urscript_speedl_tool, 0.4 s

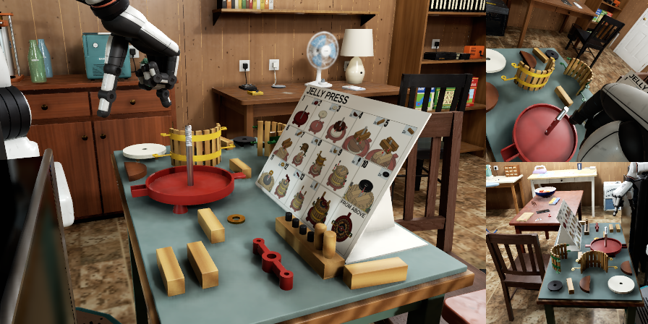R -212 143 820, -10 99 5, 60 2 80, 97, tips 21 -16 175, 22 143 178, 9 62 106, -14 57 93, -31 55 85. Base. Camera 414, 0 31 95, 100 0 0

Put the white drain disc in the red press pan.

speedl(in_tool([0.161, 0.143, 0.097, 0.07, 0.10, -0.39]), a=5)
rq_move(74)
set_thumb([0.000, 0.000, 0.000])
set_index([0.000, 0.000, 0.000])
set_middle([0.000, 0.000, 0.000])
set_ring([0.000, 0.000, 0.000])
set_little([0.000, 0.000, 0.000])
set_base([0.000, 0.000, 0.000])
